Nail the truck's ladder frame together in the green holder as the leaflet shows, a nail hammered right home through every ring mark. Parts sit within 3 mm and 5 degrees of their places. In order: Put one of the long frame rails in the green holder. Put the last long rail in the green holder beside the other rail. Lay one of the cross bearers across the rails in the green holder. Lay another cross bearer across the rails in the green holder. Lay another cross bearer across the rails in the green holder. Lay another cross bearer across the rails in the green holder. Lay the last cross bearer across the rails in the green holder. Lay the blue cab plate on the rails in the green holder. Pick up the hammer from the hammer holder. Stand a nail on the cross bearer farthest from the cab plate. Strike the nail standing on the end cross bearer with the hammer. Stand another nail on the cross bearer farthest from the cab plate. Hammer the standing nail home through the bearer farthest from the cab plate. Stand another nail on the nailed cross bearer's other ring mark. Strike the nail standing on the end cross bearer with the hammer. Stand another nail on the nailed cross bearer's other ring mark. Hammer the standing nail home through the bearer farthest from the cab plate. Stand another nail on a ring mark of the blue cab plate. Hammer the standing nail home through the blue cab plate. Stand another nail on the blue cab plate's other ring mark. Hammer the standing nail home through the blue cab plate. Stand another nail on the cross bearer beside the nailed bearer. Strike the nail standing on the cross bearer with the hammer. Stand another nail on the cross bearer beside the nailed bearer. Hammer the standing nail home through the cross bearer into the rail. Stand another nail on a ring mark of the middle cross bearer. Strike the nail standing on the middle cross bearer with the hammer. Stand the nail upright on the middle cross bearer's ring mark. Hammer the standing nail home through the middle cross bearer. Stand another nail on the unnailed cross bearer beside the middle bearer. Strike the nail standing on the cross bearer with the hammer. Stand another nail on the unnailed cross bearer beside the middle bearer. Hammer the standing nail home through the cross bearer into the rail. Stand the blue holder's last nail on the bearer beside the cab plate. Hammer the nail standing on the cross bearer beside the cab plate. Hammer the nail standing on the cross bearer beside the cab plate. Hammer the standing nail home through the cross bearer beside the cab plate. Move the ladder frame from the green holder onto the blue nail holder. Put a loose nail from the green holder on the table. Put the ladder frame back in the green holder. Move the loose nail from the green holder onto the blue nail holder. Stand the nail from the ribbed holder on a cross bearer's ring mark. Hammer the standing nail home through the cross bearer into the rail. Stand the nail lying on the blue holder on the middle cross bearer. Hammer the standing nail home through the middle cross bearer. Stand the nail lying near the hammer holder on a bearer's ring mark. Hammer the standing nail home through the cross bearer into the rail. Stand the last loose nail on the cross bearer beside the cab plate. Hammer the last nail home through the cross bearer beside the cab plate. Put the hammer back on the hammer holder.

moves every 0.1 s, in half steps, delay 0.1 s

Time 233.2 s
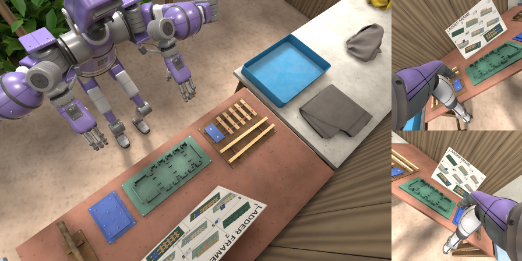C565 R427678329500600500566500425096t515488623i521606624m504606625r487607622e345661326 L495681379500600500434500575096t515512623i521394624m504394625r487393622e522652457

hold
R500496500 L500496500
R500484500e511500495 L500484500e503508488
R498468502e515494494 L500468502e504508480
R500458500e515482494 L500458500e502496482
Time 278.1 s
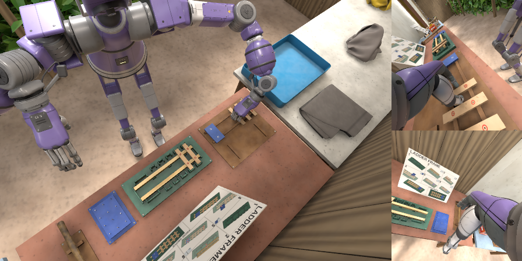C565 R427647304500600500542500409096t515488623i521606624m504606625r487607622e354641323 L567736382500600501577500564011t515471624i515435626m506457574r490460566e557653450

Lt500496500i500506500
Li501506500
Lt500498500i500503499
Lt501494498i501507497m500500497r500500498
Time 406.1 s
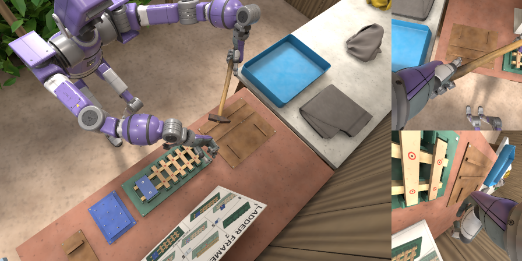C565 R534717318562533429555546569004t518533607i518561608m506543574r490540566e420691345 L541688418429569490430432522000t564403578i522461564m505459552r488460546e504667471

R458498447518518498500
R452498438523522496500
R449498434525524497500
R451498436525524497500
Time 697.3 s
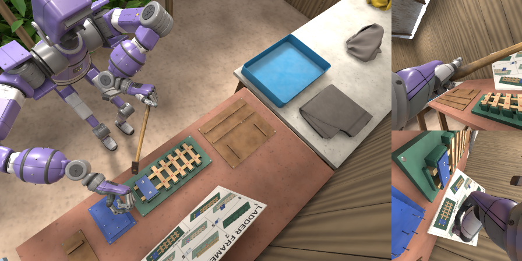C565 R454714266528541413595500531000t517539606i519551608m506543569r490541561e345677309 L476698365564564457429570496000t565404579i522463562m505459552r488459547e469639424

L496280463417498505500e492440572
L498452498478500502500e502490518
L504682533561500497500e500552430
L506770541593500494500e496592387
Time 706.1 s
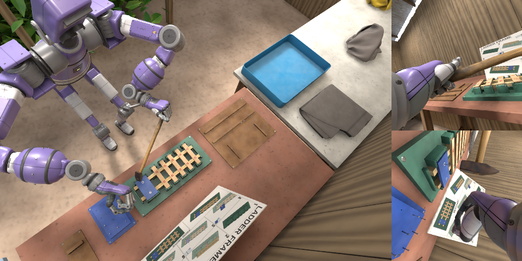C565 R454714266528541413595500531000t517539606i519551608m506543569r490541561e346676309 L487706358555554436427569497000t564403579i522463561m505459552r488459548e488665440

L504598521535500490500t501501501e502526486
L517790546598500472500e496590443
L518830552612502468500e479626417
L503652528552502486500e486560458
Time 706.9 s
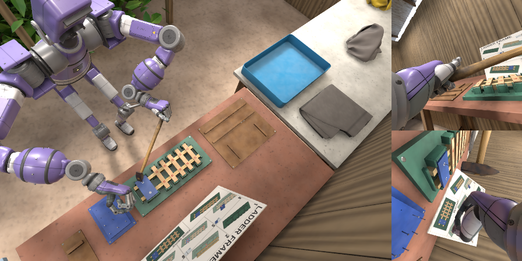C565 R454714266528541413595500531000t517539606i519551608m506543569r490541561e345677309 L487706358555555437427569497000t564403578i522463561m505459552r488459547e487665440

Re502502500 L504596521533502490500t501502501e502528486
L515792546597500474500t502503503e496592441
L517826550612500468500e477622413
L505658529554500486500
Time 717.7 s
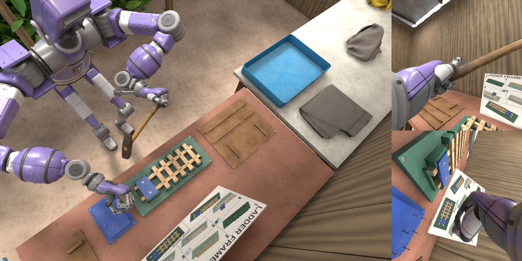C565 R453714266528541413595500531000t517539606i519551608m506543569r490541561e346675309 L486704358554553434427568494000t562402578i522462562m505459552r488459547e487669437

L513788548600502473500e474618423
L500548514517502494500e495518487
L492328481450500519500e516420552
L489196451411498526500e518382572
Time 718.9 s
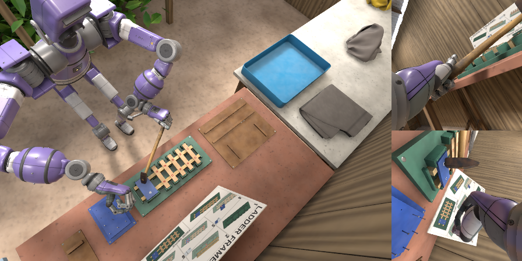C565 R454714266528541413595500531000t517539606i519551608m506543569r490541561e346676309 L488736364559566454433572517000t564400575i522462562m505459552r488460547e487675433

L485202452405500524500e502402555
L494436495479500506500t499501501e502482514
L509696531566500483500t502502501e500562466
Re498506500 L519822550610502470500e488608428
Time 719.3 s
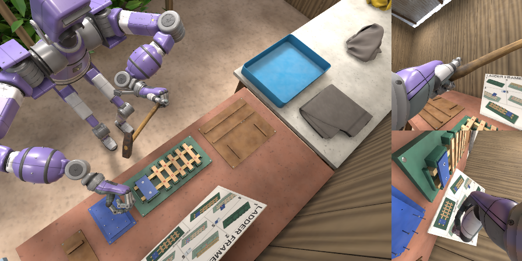C565 R453714266528541413595500531000t517539606i519551608m506543569r490541561e346675309 L486704358554553435427568494000t562402578i522463562m505459552r488459547e487670436

L513782548596502472500e474612423
L498548514517500496500e496518485
L492322481448498518500e518422554
L491198455411500526500e518380574
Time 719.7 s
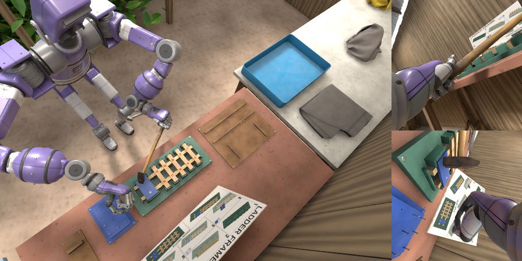C565 R454714266528541413595500531000t517539606i519551608m506543569r490541561e346676309 L488736364559565453433572517000t561400574i522462562m505459552r488460548e487675433

L485206452407500524500t499501502e502402553
L494438495481500504500t499500501e502480514
L509690531564500483500t501501501e500556466
L519822550610500472500e488610428
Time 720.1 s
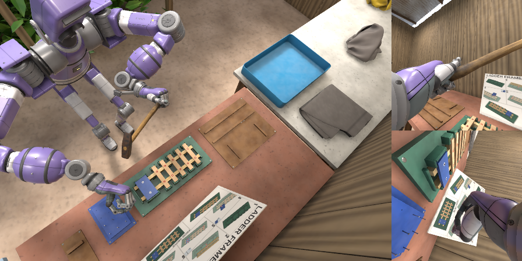C565 R453714266528541413595500531000t517539606i519551608m506543569r490541561e346676309 L486704358554553434427568494000t562402577i522462561m505459552r488459547e487669436

L513786548598502472500e474614423
L498546514517502496500e493520487
L491350487458500516500e515430546
L496332479458500514500
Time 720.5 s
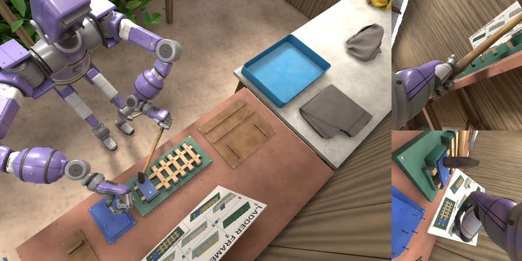C565 R454714266528541413595500531000t517539606i519551608m506543569r490541561e346676309 L488737364559566453433572518000t562399574i522462562m505459553r488460548e487676433

L495418487481500504500t499502503
Lt500502502
Lt501502501
hold
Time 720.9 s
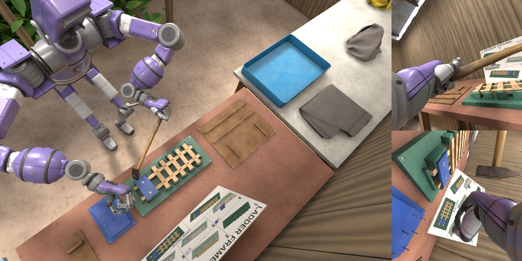C565 R454714266528541413595500531000t517539606i519551608m506543569r490541561e346676309 L487721361557562446431572509000t562403578i522463562m505459552r488459547e487671435

hold
Re500500500 L494360477448500514500e503458530
L490268463417498523500e501430542
L494434495475500507500t498499500e502480516
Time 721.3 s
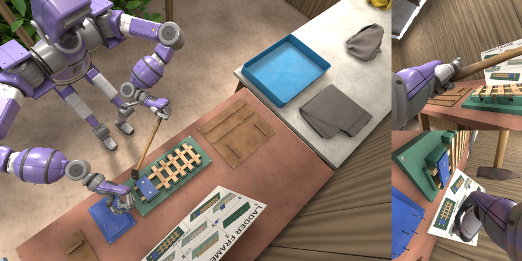C565 R454714266528541413595500531000t517539606i519551608m506543569r490541561e346676309 L487701357555551433427568493000t564404578i522464561m505459552r488459548e487662440

L508702535564500485500t501501502e502566466
L519826548608500472500e488616424
L513796548600500473500t501501502e475620419
Rt500501499 L496552514519500496500e496520485
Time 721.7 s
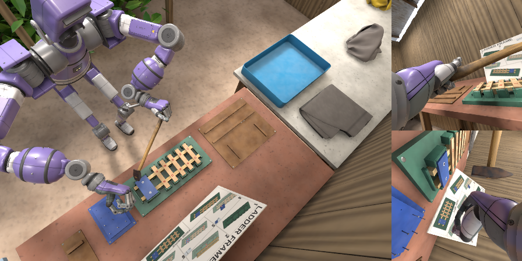C565 R454714266528541413595500531000t517539606i519551608m506543569r490541561e346676309 L489739364561567458435573522000t561399573i522462562m505460553r488460549e485681428

L490328481450500519500e518422554
Re500500500 L491200455411500526500e516380576
L487206452407500524500t498501502e504402557
L494432495479500506500t499500501e502480516
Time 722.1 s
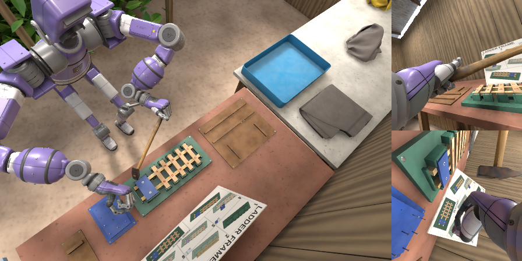C565 R454714266528541413595500531000t517539606i519551608m506543569r490541561e346676309 L487702357554551433427568492000t564403579i522463561m505459552r488459548e487664440

L508690533564500483500t501502501e498558464
L517826550610500470500e486612422
L513794548602500471500e475618419
L498554514521500494500e496520485
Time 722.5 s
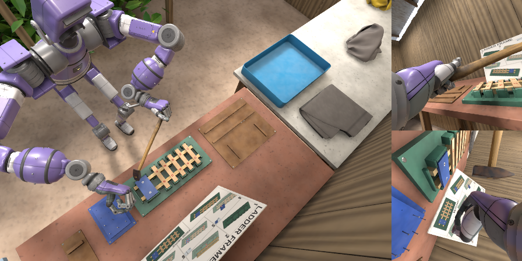C565 R454714266528541413595500531000t517539606i519551608m506543569r490541561e346676309 L489739364561567458435573522000t559398573i522462562m505460553r488461549e485682428

Rt500502499 L492326481450500519500e518418554
L491202453411500526500e514378574
L485200452405500524500t500502503e504398559
L494442497483500504500e502484514
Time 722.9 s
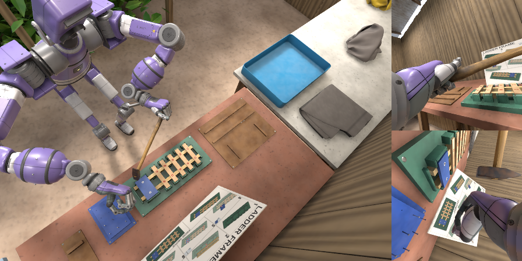C565 R454714266528541413595500531000t517539606i519551608m506543569r490541561e346676309 L487701357554550432427568492000t563403578i522463561m505459552r488459548e487663439

L511692531566500483500t502501502e498560464
L519820548608500472500e486610424
L513792550600500471500e474622421
L498554514519500494500e496524485
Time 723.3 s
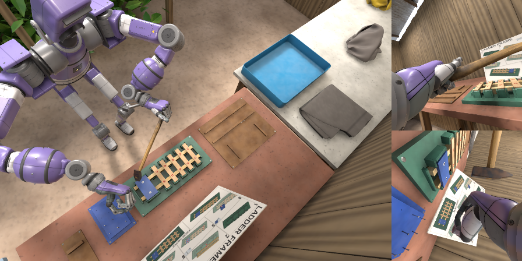C565 R454714266528541413595500531000t517539606i519551608m506543569r490541561e346676309 L489739364561567458435573522000t563400574i522462562m505459553r488460549e485682428

L492326483450500519500t505509510e518422556
Re500500500 L491200455411500526500e516376574
L485206452407500524500t500502502e502402553
L495434493479500506500t499501501e500476514
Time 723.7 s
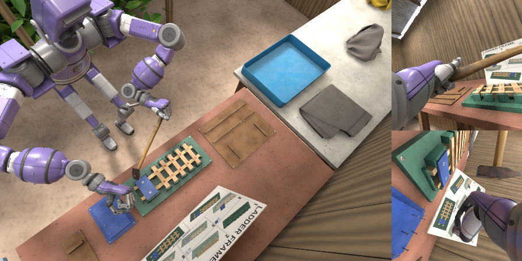C565 R454714266528541413595500531000t517539606i519551608m506543569r490541561e346676309 L487702357554551433427568492000t563403579i522463561m505459552r488459548e487664439

Rt501503500 L510690533564500483500t501502501e500558468
L518826552610500470500e488612424
L511782547598502472500e473612419
Rt500502499 L498554514521500496500e495524487
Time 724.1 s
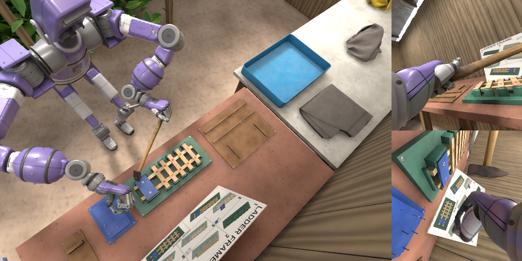C565 R454714266528541413595500531000t518540606i519551608m506543569r490541561e346676309 L489739364561567458436573522000t559398573i522462562m505460554r488461550e485681427

L492344485456498517500e520428555
Rt500501499 L496338479460500512500e513424546
L495418487481500504500t501502503e502462516
hold
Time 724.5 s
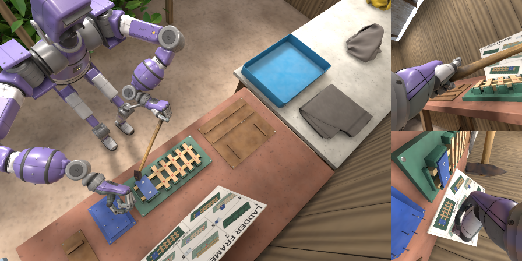C565 R454714266528541413595500531000t517539606i519551608m506543569r490541561e346676309 L488721361557561445431572508000t563403578i522463561m505459552r488459548e487671435

Lt501501501
L502496502498500500500
L500496502
R493506507500504500500t500501499i500499499
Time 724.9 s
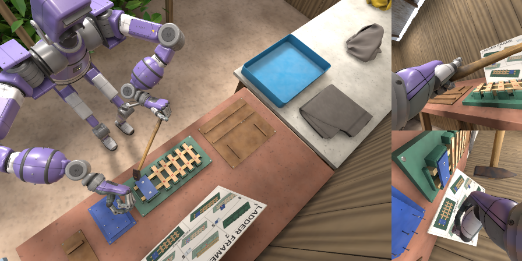C565 R454714266528541413595500531000t517539606i519551608m506543569r490541561e346676309 L488721361558562447431572509000t564404578i522463562m505459552r488459548e487671435

R484516520500510500500t500498500i500504500m500500502r500499502
R472528533500518500500t500494500i499509500m500501503r500499504
R461542544500524500500t500493500i499510500m500501504r500499505
R464554534500522500500m500500502
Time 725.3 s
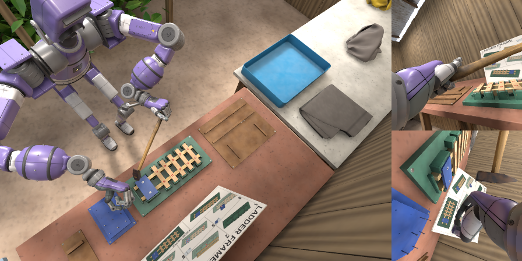C565 R449719271520541411598500522000t517536606i519557608m506544571r490540564e343680309 L488721361558562447431572509000t564404578i522463562m505459552r488459548e487671435

R479564512500514500500m500500502
R493560493500506500500
R499546488m500500502
R501530490
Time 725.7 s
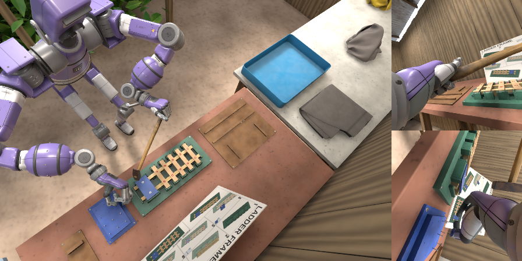C565 R445731273512541410599500513006t517532606i518562608m506544573r490540566e344687309 L488721361558562447431572509000t564404578i522463562m505459552r488459548e487671435

Rt500501500
hold
hold
hold
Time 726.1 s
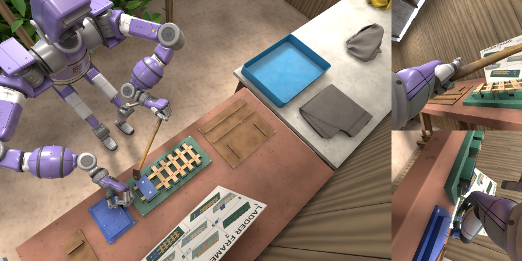C565 R445733272512541410599500513005t517533606i518562608m506544574r490540566e345687309 L488721361558562447431572509000t564404578i522463562m505459552r488459548e487671435

R499506488500502500500e500512498
R501510476
R501512474
R503506476
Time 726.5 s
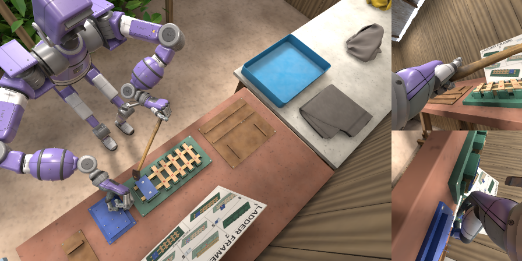C565 R445735268511541409599500512005t517533606i518562608m506544574r490540566e345689309 L488720361558562447431572509000t564404578i522463561m505459552r488459548e487671435

R502508486
hold
hold
Rt500502500i500498500
Rt500504500i500496500
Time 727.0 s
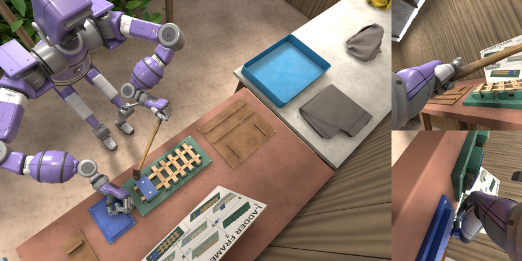C565 R445736266511541409599500512005t517533606i518562608m506544574r490540566e346690309 L488721361558562447431572509000t564404578i522463562m505459552r488459548e487671435

hold
Ri500496500
Ri500496500
Rt500501500i500496500
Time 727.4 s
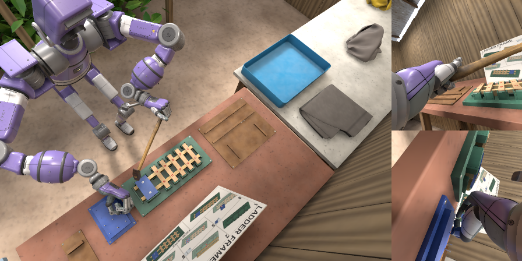C565 R445736266511541409599500512000t517537606i518558608m506544574r490540566e346690309 L488721361558562447431572509000t564404578i522463562m505459552r488459548e487671435

Rt500502500i500496500
Ri500496500
Rt500503501
Rt500503501i500498500
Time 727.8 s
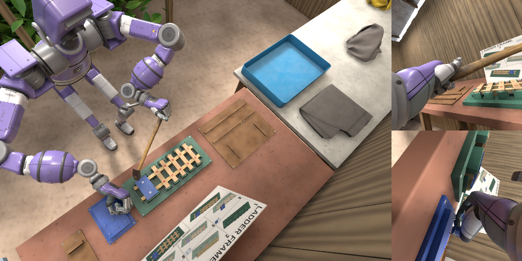C565 R445736266511541409599500512000t517538606i519553608m507544574r490540566e346690309 L488721361558562447431572509000t564404578i522463562m505459552r488459548e487671435

Rt500504500
Rt500500499i500499499
Rt501501498i501497498m500500497r500500498
Rr500500497
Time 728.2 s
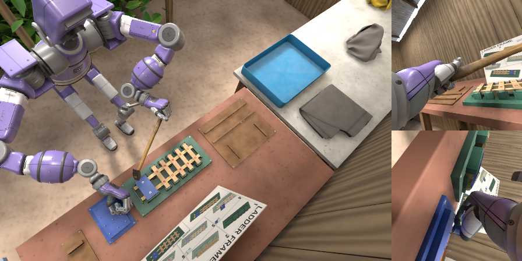C565 R445736266511541409599500512000t517541606i519552608m507544574r490540566e346690309 L488721361558562447431572509000t564404578i522463562m505459552r488459548e487671435

Rt500502499m500500497
Ri500497499m500500497r500500497
Rm500500497
Rr500501498
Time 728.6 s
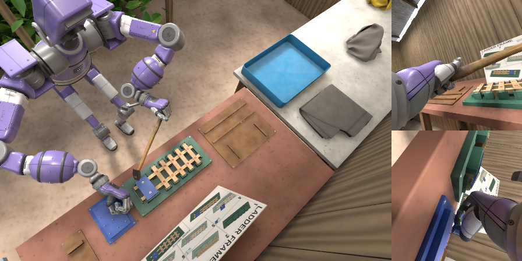C565 R445736266511541409599500512000t518540606i519552608m507544570r490540562e346690309 L488721361558562447431572509000t564404578i522463562m505459552r488459548e487671435

hold
R500500500
R500496500
R500490500
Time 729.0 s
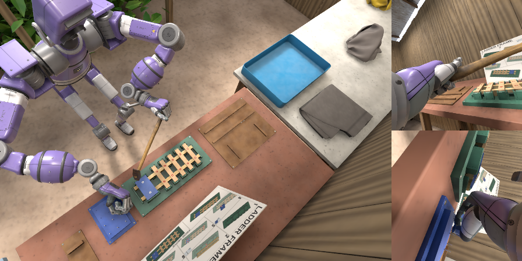C565 R445736266511541409599500512000t518540606i519552608m507544569r490541561e346690309 L488721361558562447431572509000t564404578i522463562m505459552r488459548e487671435

R500488500
R500488500
R500488500
R500488500
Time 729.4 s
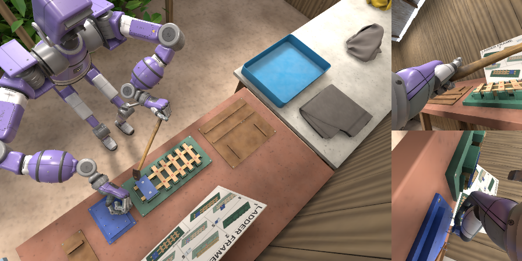C565 R445733266511541409599500512000t517540606i519551608m507544569r490541561e345688309 L488721361558562447431572509000t564404578i522463562m505459552r488459548e487671435

hold
hold
hold
R502476502 L515498508500502516500e512500540
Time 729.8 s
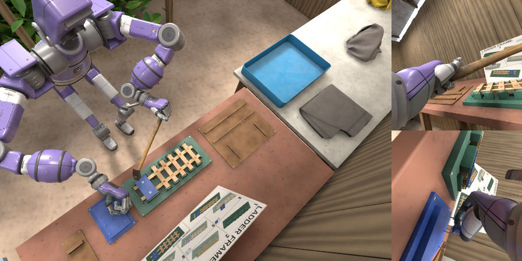C565 R445733266511541409599500512000t517540606i519551608m507544569r490541561e345688309 L488721361558562447431572509000t564404578i522463562m505459552r488459548e487671435

R506454505 L532496516507504531500e521498581
R521446512498498500500 L550494526511504543500e522484609
R542454521500496500500 L557494528514506554500
R569466534500492500500e553480498 L561494529516508558500
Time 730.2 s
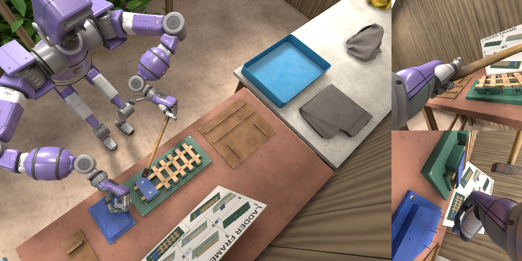C565 R450722268513541410599500514000t517540606i519551608m507544569r490541561e348684309 L496721366536581453414548517000t564404578i522463562m505459552r488459547e491668455

R584478541500490500500e572486500 L557494528514508558500
R594482544500490500500e578490505 L559494529514506558500
R594484544500490500500e580492509 L561494529514506556500
R595484547500490500500e583494513 L563494529514508556500
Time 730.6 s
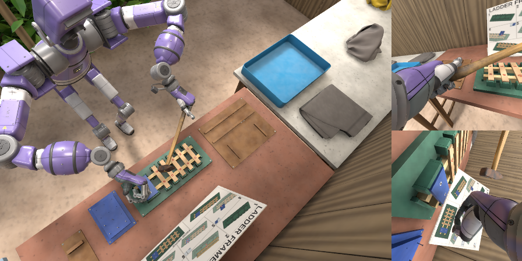C565 R470718278519541411598500521000t517540606i519551608m507544569r490541561e364681310 L508721373497594465403507525000t564404578i522463562m505459552r488459547e489663470

R593486546500488500500e581496517 L561498529514508556500
R592484544500488500500e580490523 L561498527514506556500
R582486539500490500500 L558498524516506556500
R565488533500492500500 L556500524514506554500
